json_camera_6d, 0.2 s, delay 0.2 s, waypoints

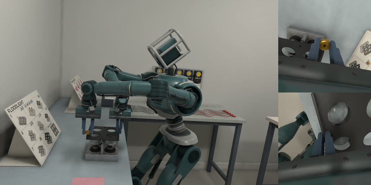R -107 205 1182, -9 98 19, -99 -7 -10, 4. L -237 181 1030, -10 97 21, -99 -7 -13, 23. Base. Camera 574, 9 -98 -20
{"right": {"position": [-0.107, 0.205, 1.182], "rotation": [0.084, 0.199, -0.976, -0.993, -0.071, -0.100], "gripper": 0.004}, "left": {"position": [-0.237, 0.181, 1.030], "rotation": [0.111, 0.224, -0.968, -0.989, -0.069, -0.130], "gripper": 0.023}, "base": [0.000, 0.000, 0.000]}

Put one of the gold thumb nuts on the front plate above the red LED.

{"right": {"position": [-0.106, 0.207, 1.183], "rotation": [0.093, 0.196, -0.976, -0.991, -0.076, -0.110], "gripper": 0.000}, "left": {"position": [-0.237, 0.181, 1.030], "rotation": [0.111, 0.223, -0.968, -0.989, -0.069, -0.129], "gripper": 0.015}, "base": [0.000, 0.000, 0.000]}
